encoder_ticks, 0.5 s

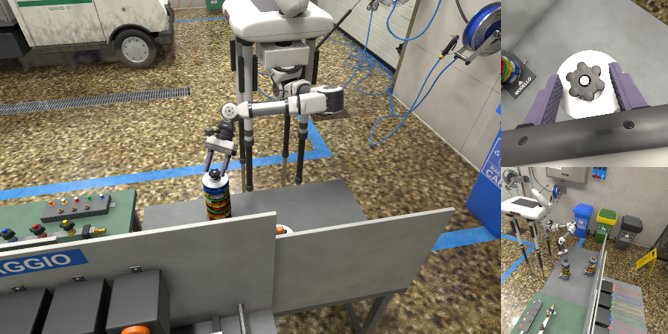R joints -16 107 88 121 -66 -69 104, 641 -386 331, 51 -40 -76, -62 -79 0, 56. Torso joints 668. Base. Camera 1514 -416 1079, -75 14 -65, 20 98 -2
1868,3264,3050,3420,1297,1262,3233,56,668,0,0,2048

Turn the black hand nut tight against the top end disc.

1936,3269,3032,3258,1045,1160,3385,56,668,0,0,2048
